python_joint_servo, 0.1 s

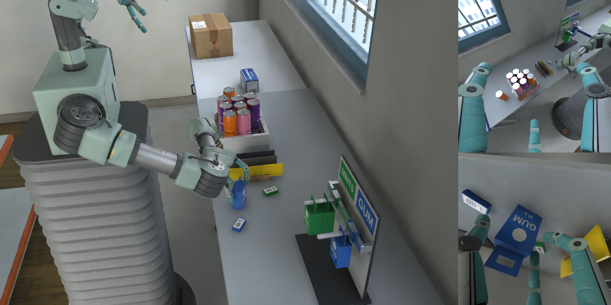R joints 64 11 -93 106 84 -131 74, 473 -28 62, 45 -21 -87, 41 91 -1, 74, tips 0 -85 145, 21 12 147, -21 12 147. L joints 89 117 -28 127 -71 95 -94, 229 377 549, 70 -42 -58, -26 -90 34, 142, tips 0 82 147, 71 -41 147, -71 -41 147. Torso joints 474. Base. Camera 347 -1238 1047, 7 82 -57, 99 -11 -4
right.servo_j([1.110, 0.198, -1.630, 1.853, 1.470, -2.286, 1.300])
right.gripper.move(0.074)
right.move_thumb(0.000, -0.085, 0.145)
right.move_index(0.021, 0.012, 0.147)
right.move_middle(-0.021, 0.012, 0.147)
left.servo_j([1.553, 2.037, -0.497, 2.212, -1.239, 1.650, -1.643])
left.gripper.move(0.142)
left.move_thumb(0.000, 0.082, 0.147)
left.move_index(0.071, -0.041, 0.147)
left.move_middle(-0.071, -0.041, 0.147)
torso.move(0.474)
base.move(0.000, 0.000, 0.000)

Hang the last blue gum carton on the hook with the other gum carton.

right.servo_j([1.091, 0.208, -1.625, 1.837, 1.423, -2.254, 1.259])
right.move_thumb(0.000, -0.085, 0.146)
left.servo_j([1.554, 2.038, -0.499, 2.211, -1.239, 1.650, -1.645])
